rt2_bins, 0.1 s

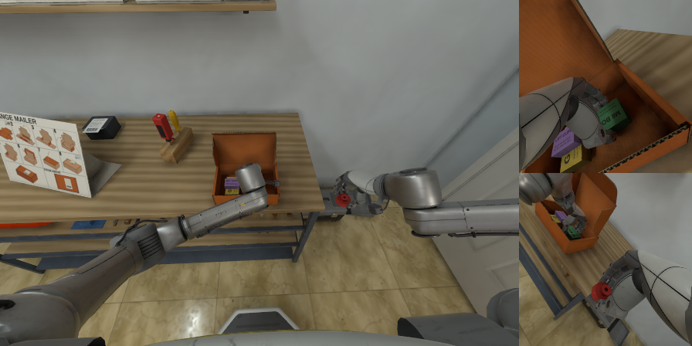R 471 -297 953, 4 2 -100, 92 38 4, 32, tips 15 26 134, 25 74 136, 6 74 135, -11 68 131. L 633 -15 830, 5 0 -100, -100 3 -5, 44, tips 13 -19 134, 26 -79 135, 7 -79 135, -11 -79 132. Base. Head -3 50. Camera 132 -6 1506, 64 -3 -77, -5 -100 0

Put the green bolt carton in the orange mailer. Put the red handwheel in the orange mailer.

0 128 128 128 128 128 128 215 128 128 128 128 128 128 128 128 128 128 128 128 128 128 127 128 128 128 183 128 128 128 128 128 128 128 128 128 128 128 128 128 128 128 128 128
